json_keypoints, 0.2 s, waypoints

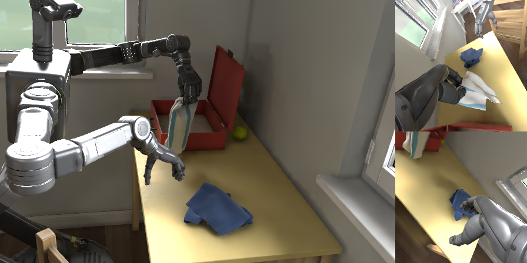R 385 -306 162, -1 1 -100, 94 34 0, 81, tips 15 -1 124, 21 94 126, 4 95 125, -12 95 122, -27 94 107. L 514 38 283, 0 0 -100, -32 95 0, 1, tips 16 -42 122, 21 -58 125, 4 -58 124, -13 -54 122, -27 -55 110. Base. Camera 225 -1330 818, 22 88 -43, 97 -21 8
{"right": {"points": [385.8, -306.6, 282.3, 337.7, -322.9, 162.5, 432.4, -288.9, 162.1], "thumb": [14.9, -1.0, 124.3], "index": [20.9, 94.5, 125.6], "middle": [3.9, 94.8, 125.3], "ring": [-12.4, 95.1, 121.8], "little": [-27.1, 94.0, 107.4]}, "left": {"points": [513.8, 38.0, 402.8, 510.4, 48.2, 282.8, 517.2, 28.1, 282.8], "thumb": [15.8, -41.7, 122.2], "index": [21.2, -58.3, 125.3], "middle": [3.7, -57.6, 124.4], "ring": [-12.9, -53.8, 122.0], "little": [-27.2, -55.1, 109.6]}, "base": [0.0, 0.0, 0.000]}

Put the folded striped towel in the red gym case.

{"right": {"points": [386.0, -306.7, 282.1, 338.0, -323.1, 162.3, 432.6, -289.1, 161.9], "index": [20.9, 93.7, 125.4], "middle": [3.8, 95.3, 125.3], "ring": [-12.4, 94.9, 121.8], "little": [-28.2, 96.2, 107.2]}, "left": {"points": [513.3, 42.9, 409.3, 509.8, 52.7, 289.3, 516.4, 33.8, 289.3], "thumb": [16.8, -51.3, 118.6], "index": [20.5, -49.7, 122.1], "middle": [4.0, -54.6, 123.2], "ring": [-12.8, -54.0, 121.9], "little": [-27.1, -55.5, 109.6]}}
